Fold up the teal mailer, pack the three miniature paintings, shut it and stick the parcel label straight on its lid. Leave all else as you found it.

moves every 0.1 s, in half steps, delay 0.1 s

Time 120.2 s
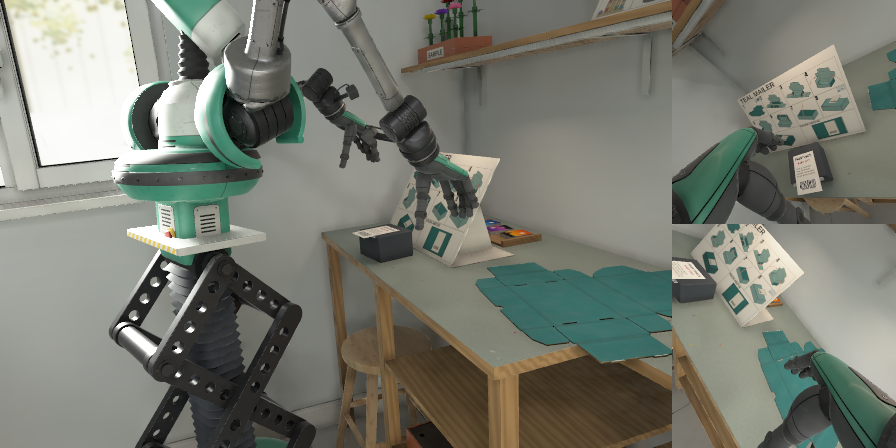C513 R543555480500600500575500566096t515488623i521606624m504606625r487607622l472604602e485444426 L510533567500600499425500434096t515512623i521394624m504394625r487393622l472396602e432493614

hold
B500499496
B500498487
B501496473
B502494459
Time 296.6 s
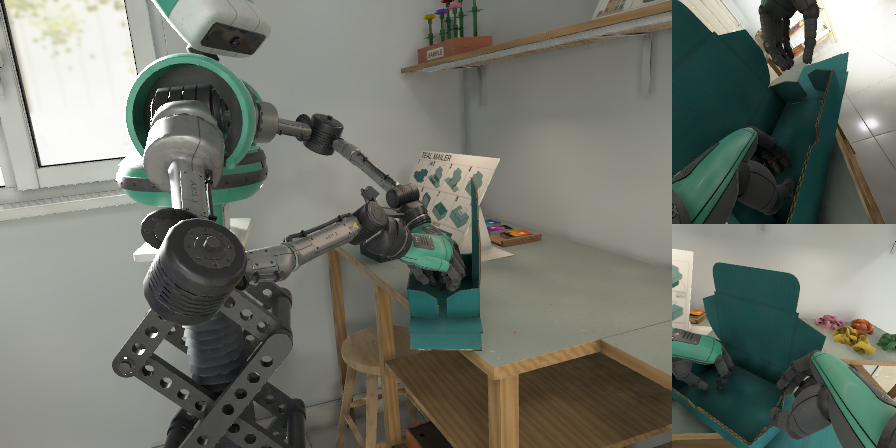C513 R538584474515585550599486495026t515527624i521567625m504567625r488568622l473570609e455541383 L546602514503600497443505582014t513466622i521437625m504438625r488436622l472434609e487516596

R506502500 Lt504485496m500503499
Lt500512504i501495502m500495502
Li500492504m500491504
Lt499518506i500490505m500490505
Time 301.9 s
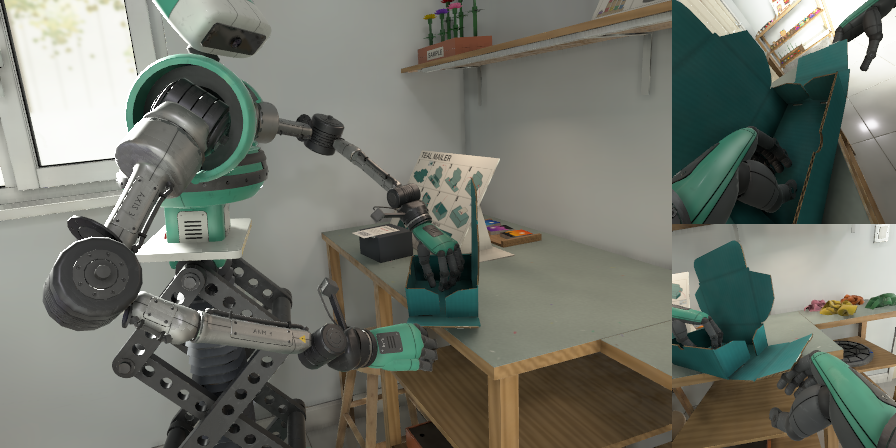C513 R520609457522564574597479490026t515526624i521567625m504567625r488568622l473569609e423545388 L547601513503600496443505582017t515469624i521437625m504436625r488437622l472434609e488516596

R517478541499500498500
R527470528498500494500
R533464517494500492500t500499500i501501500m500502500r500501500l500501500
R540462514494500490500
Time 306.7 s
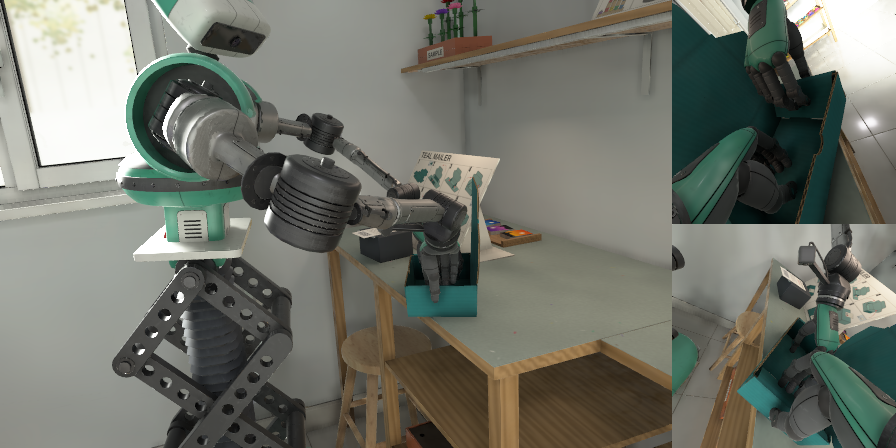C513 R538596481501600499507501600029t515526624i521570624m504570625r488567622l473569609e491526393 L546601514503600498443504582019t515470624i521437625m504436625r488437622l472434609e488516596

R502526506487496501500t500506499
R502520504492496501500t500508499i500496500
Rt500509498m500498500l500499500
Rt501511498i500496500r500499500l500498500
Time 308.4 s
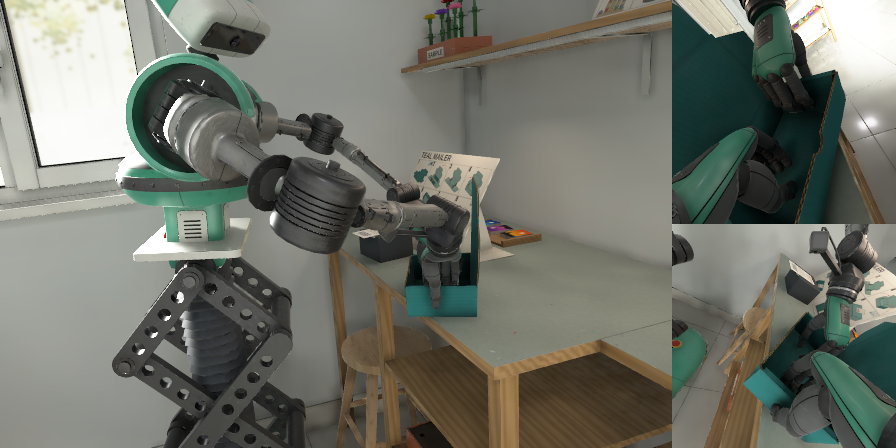C513 R538599479500600498504502600017t516532624i521566625m504564625r488561622l473563609e490527393 L546601514503600498443504582018t515469624i521437625m504436625r488437622l472434609e487516596

R514500492510502498500t501523491i500485495
R514500492514502498500t500524491i499483495m501493497r500495498
R510500494522500500500
R507498495526500500500t501525490i499482494m500492497l500499500 Lt506504501
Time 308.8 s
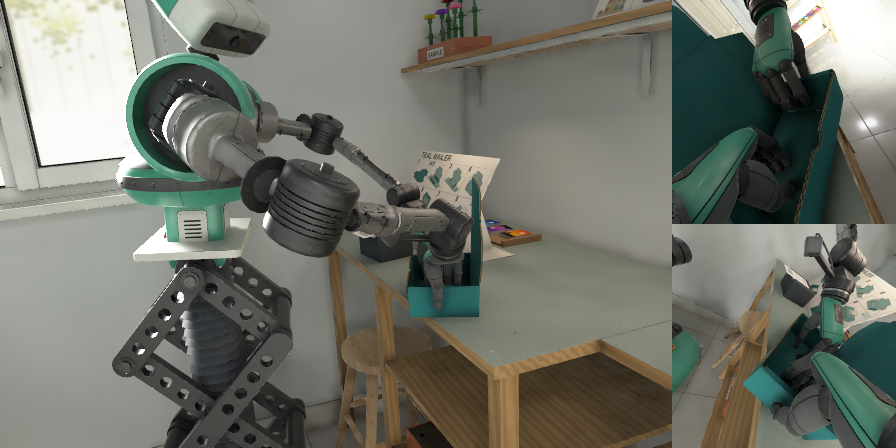C513 R539599478501600506505494600016t516533623i521565625m504563625r487560622l473562609e488528391 L546601514503600497443504582016t516467624i521437625m504436625r488437622l472434609e487516596

R507498495526500500500t501526489m500492497
R507498495519502499500 Lt505505502
Rt501527488i499482493
R506500504494500500500t501528488i499481493m500492497r501496499l500499500
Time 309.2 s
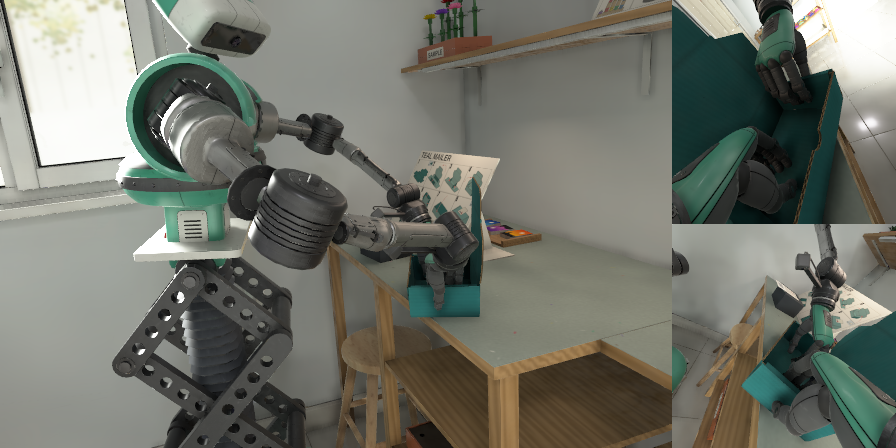C513 R539599478501598520505480598010t516536623i521562625m504561624r487559621l473561609e484530390 L546601514503600497443504582016t516468624i521437625m504436625r488437622l472434609e487516596

R506502508481500501500i499482493m500492497r501496499
R507504512475500502500t502528487i499482493l500498500 Lt505505502
R505508513475500502500t502529486i500483493m500494498l500498500
R505510513473500503500t502530485i500483493 Lt505505502
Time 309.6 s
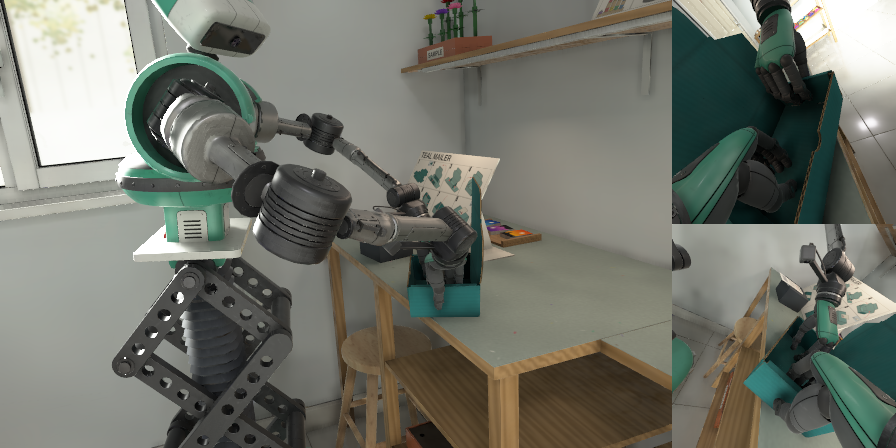C513 R539599477501600509505491599004t516539622i520558624m504557623r488556620l473560609e487528391 L546601514503600497443504582017t515468624i521437625m504436625r488437622l472434609e487516596

R505514513473500503500t502531484r500498500
R505514511481500501500t502532483 Lt505506502
hold
Rt504534482r500498499
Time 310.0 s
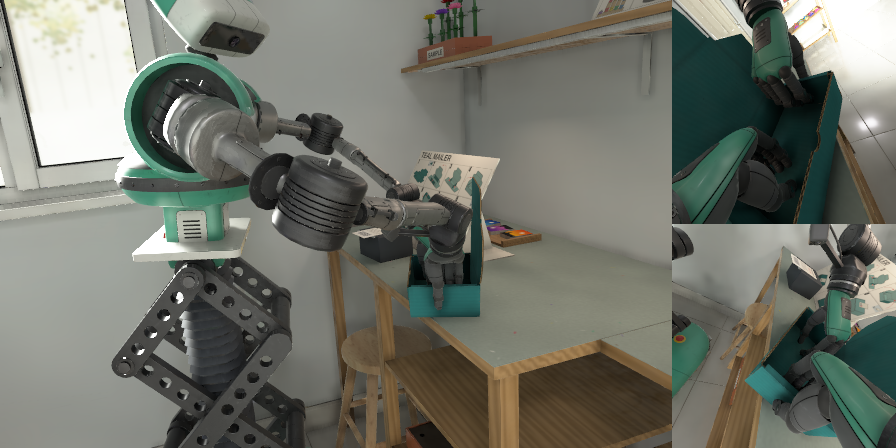C513 R539599478500600492505508600003t516538623i520556623m504555622r488554620l473559609e492527395 L546601514503600497443504582016t515468624i521437625m504436625r488437622l472434609e488516596

hold
Lt505507502
R505512507 L493532505
R506508508 L492520508499498503500
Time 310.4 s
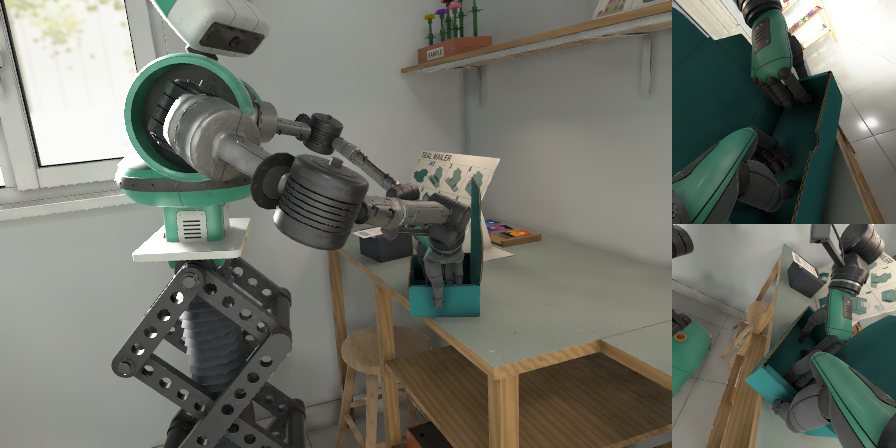C513 R540599478500600491505509600003t517538623i520556623m504555622r488554620l473559609e492527395 L546601514503600497443504582016t514468624i521437625m504436625r488437622l472434609e487516596

R508502508503498501500 L494506511
R508498508 L494494511498496501500t505510502
R512496497503496501500 L498486501497494499500
R523498473502492499500 L509486475497490499500
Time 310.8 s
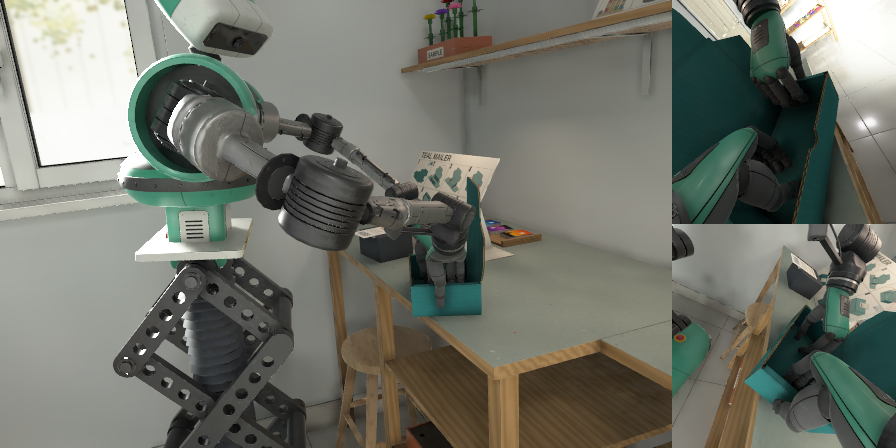C513 R541599478500600492504508600003t516539623i520557624m504557623r488555621l473559609e493527395 L545601516502600497441503581022t519473626i521437625m504436625r488437622l472434609e486515598

R538498450500488500500t504532482m501493497 L520492449500486500500t497497499
R546502438500484500500 L524498438500482500500t496495499
R548500439500482500500 L526500437500482500500t497495499
R547502442499482498500 L525500440499482498500e525520451
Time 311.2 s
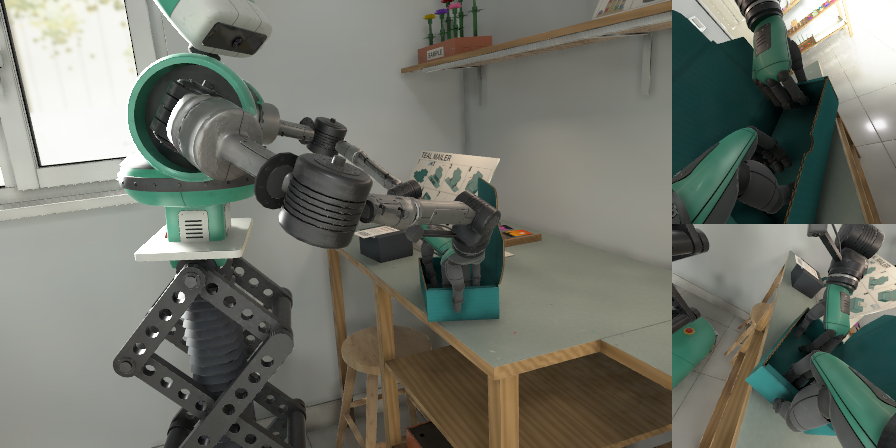C513 R548599469500600493495507600003t516539623i520558624m504557623r488555621l473559609e493526395 L549599506502600497433504574020t516472625i521437625m504436625r488437622l472434609e489518593

R547500442499484498500 L523500441499484498500
R545502440497484499500 L523500441501484497500
R546500440498484501500 L525500440502482499500
R549502441497482499500 L524500438500482500500
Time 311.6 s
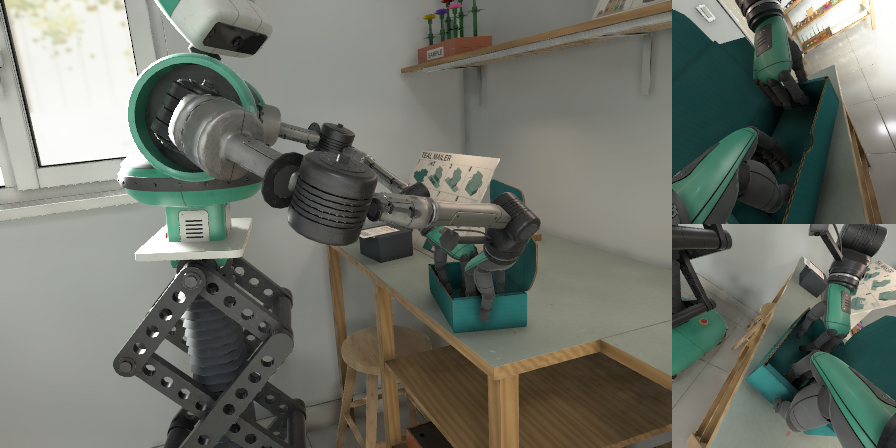C513 R558599455501600494482507598003t516539623i520558624m504557623r488555621l473559609e496526398 L554599493503600498424504565019t516470625i521437625m504436625r488437622l472434609e495523580

R542502450497486499500 L520504449500486500500
R523506471497492499500t503531483i500482492 L511514469499492498500
R507506491495498498500 L503524492
R498510501493500499500 L501528502
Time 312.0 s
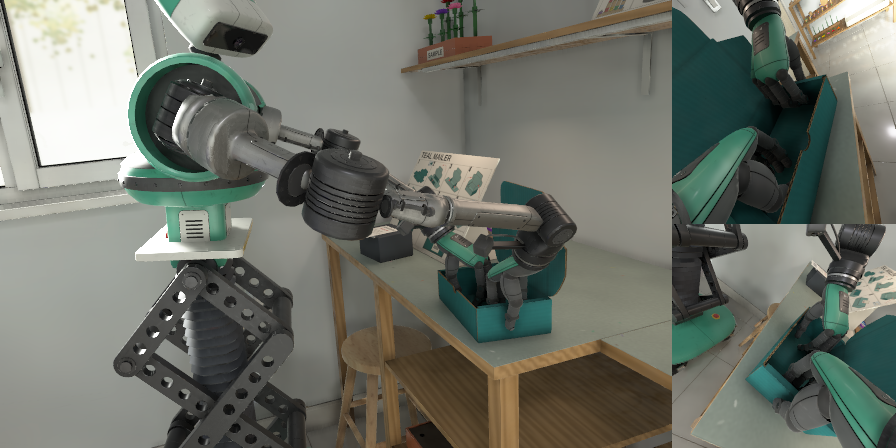C513 R564599449502600493475507597003t517539623i523558624m504556623r488555620l473559609e499526402 L557601486503600497420504560019t516471625i521437625m504436625r488437622l472434609e496527572

R498512501493500499500t501527487i497486494m500494498 L499528503t499499500
R498510501498500501500t500521490i496489495m500496498r500499500 L499528503t499499500
R498508501t500513495i498493498m500498499 L499528503
R498506501503500501500t501503499i501499500m500499500r500499500 Lt500499500
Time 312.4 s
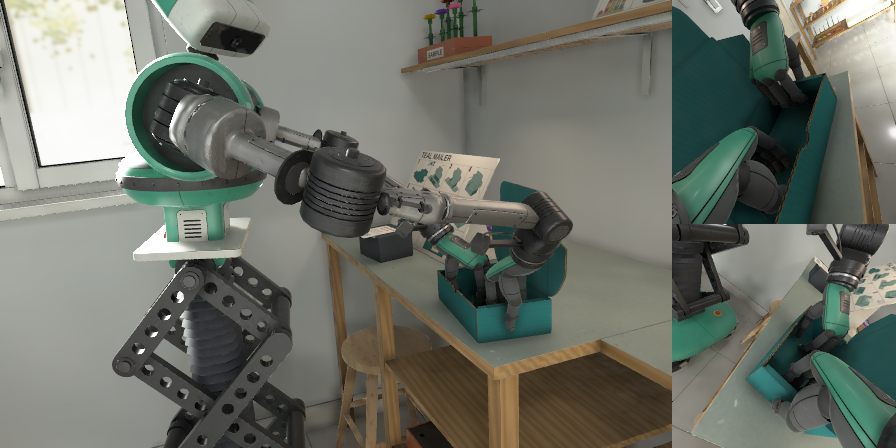C513 R564599449503600491475509596004t516538623i521558624m504556623r488555621l473559609e499526402 L557601485503600497420504560018t514470624i521437625m504436625r488437622l472434609e496527571

R500504500503500501500t501499500i502501500m500501500r500501500l500501500
R499504503503500503500t501499500i501502500m500502500r500502500l500502500
R501502502t501499499i501502500m500503500r500503500l500503500 Lt501499501
Rt501499499i501503500m500503500r500504500l500504500
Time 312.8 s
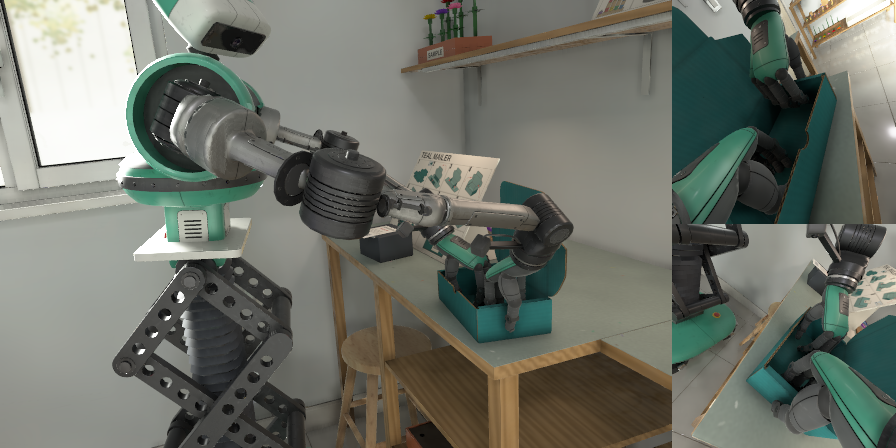C513 R563599449502600493475507597010t517535623i523560624m504558623r488556621l473561609e499526402 L557601485503600497420504560019t514470624i521437625m504436625r488437622l472434609e496527571

Rt501499499i502502500
Rt500499500i501500500r500502500l500502500
Rt500499500 Lt502498500
R504500498t500497500i499500500m500501500r500504500l500503500
R503480501500498500500t499496501i498502501m500503501r500505500l500504500
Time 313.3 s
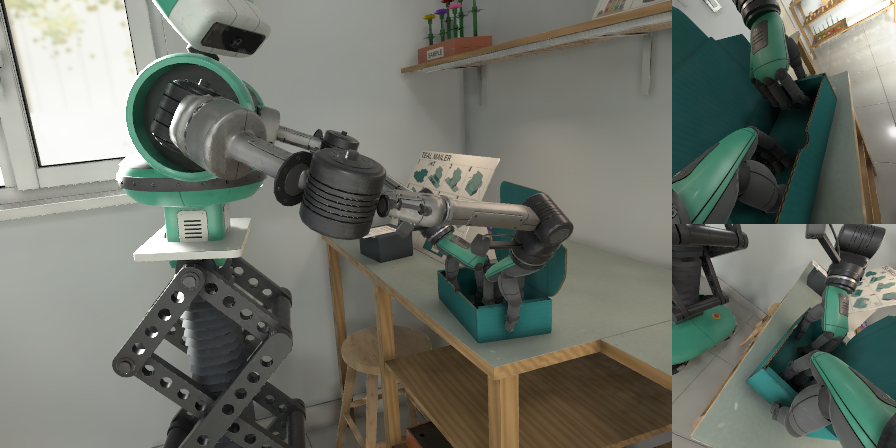C513 R563599449502600493475507597013t517533623i524561624m504560623r488560621l473564609e499526402 L557601485503600497420504560018t514470624i521437625m504436625r488437622l472434609e496527571

R503456503t498495502i498504501m500505502r500506501l500504500
R503440503500496500500i498504501
R503440501501498502500
R503454486512508504500m500501500l499501500
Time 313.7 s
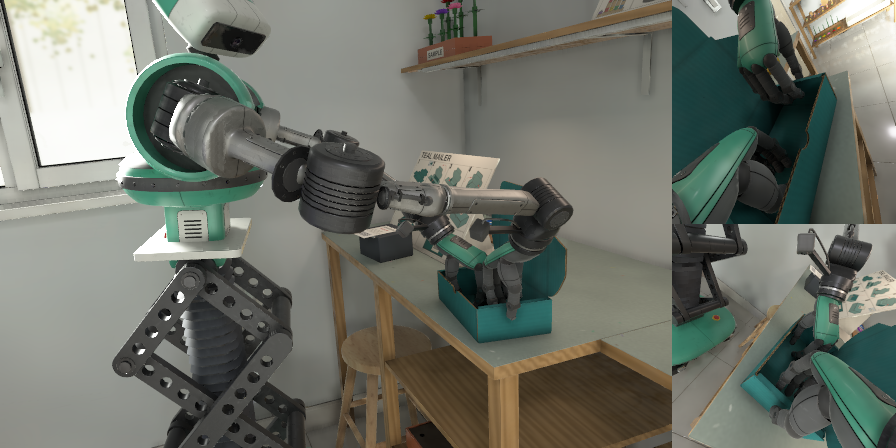C513 R563591450503600493474508596022t516528624i522565625m504565625r488566621l473568609e498523400 L557601485503600497420504560018t515470624i521437625m504436625r488437622l472434609e496527571

R504476462524522505500
R503502460522522506500
R503520477
R504526498 Lt502498501
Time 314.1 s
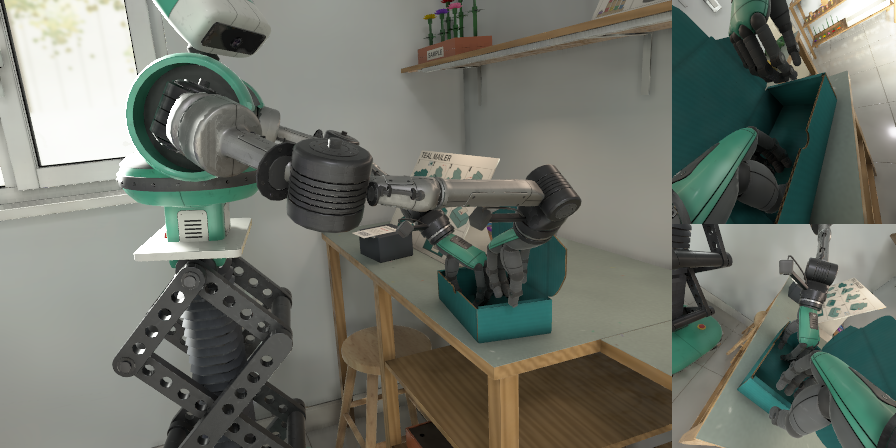C513 R563585445500600504484496599023t516528625i521566625m504566625r488566622l472569609e494522394 L557601485503600497420504560018t515470624i521437625m504436625r488437622l472434609e496527571

R505524502 L500528504500500500500
R504522500
R503528497i500501500m499502502
R505534496m499504503 Lt502500500
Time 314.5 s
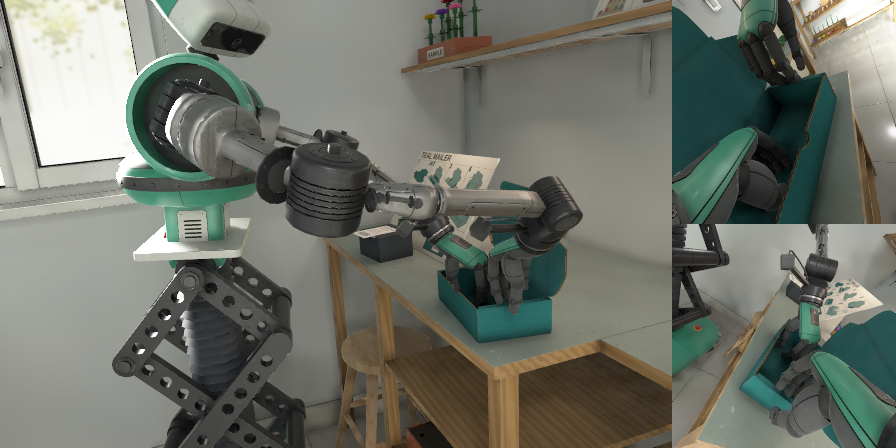C513 R563588446500600506484494599022t516528625i521565625m504563623r488566622l472569609e494523395 L557601486503600498420504560017t515468625i521437625m504436625r488437622l472434609e496527571

R504538494
R505538491m499506505
Lt502502500
hold
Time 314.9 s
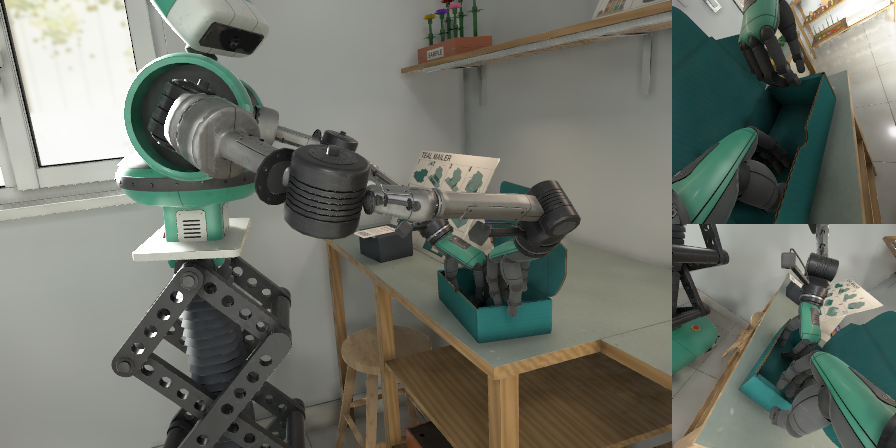C513 R563589446501600507484493599022t516528625i521566625m504562621r488566622l472569609e495524396 L557601486503600497420504560016t515468624i521437625m504436625r488437622l472434609e496527571

Rm499508507
Rm499509507 Lt502503501
Rm499510508
hold
R505524491m499511509 Lt503503502
R505498491m499512509
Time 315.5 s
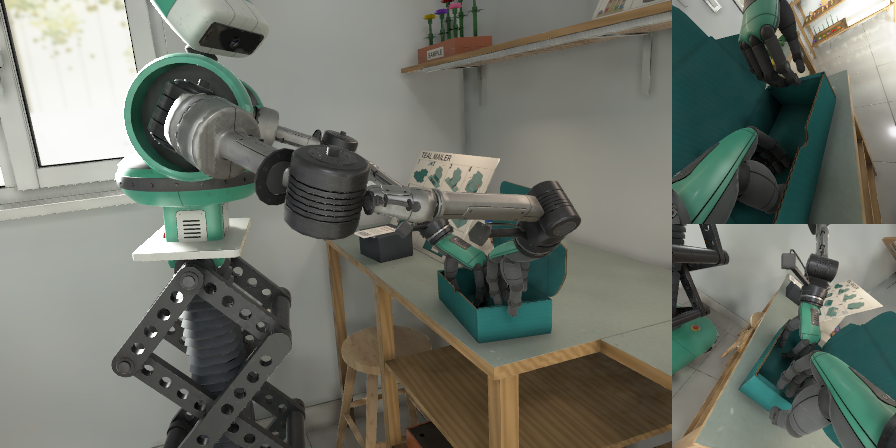C513 R563588446501600507484493598022t516528625i521567625m504562622r488566622l472569609e494524396 L557601486503600497420504560017t515468624i521437625m504436625r488437622l472434609e496527571

R506478489500506504500t499501500m499509506l500499500 Lt503504502
R508472484514520507500i500499500m500504502 L503528501
R510472476527534508500i500498500m500495497r500499500
R507478469536542509500m500495498l500499500 L497530503
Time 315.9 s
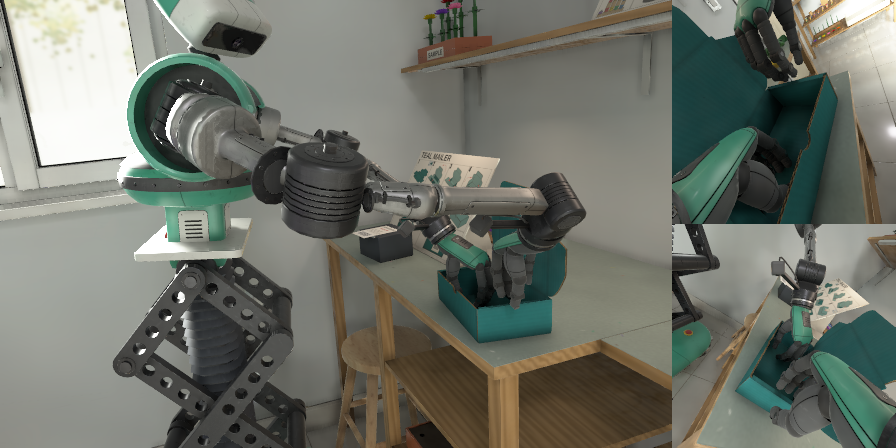C513 R564583443498599515497485599024t515528625i521566625m504568627r488566622l472568609e491523392 L558601485503600498420504560020t516471625i521437625m504436625r488437622l472434609e497527571

R509482468539544510500t500501500i500498500m500496499r500498500l500498500
R510484468539546510500r500499500 Lt501500501
R511486469537546511500t500502499m500498499r500499500
R512486471537544511500t500501500i500499500 Lt502500500
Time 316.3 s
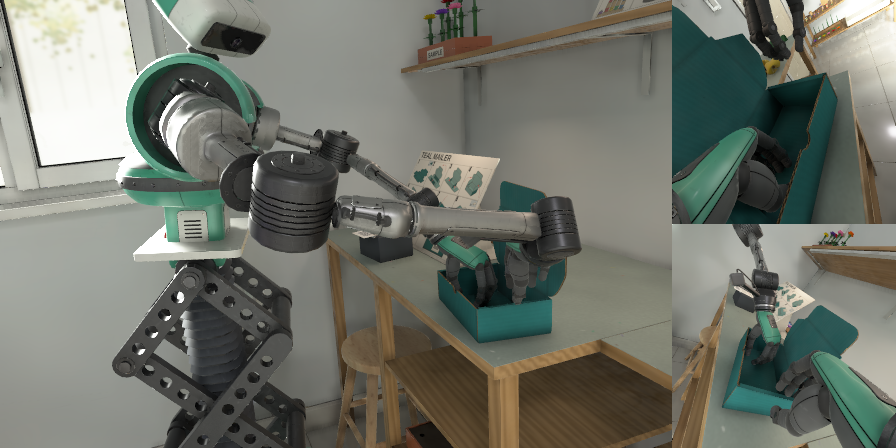C513 R565579438501592540528461588020t515530625i521564625m504564626r488564622l472566609e482524385 L557601485503600498420504560019t515471625i521437625m504436625r488437622l472434609e497527571

R513490475536544513500 Lt502500500
R519494479532544519500
R525498483528544525500
R530498488527544528500
